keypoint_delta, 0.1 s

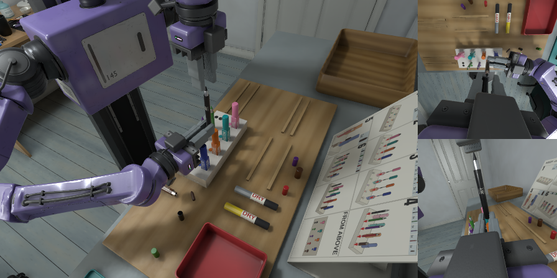R -38 442 431, 67 0 74, 74 0 -67, 11. L -32 306 439, 0 100 0, -68 0 -74, 24. Base. Camera 610, -6 74 67, 100 7 0

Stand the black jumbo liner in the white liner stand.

R500500500508500493492500507 L501537501498500498498501498 B500500500
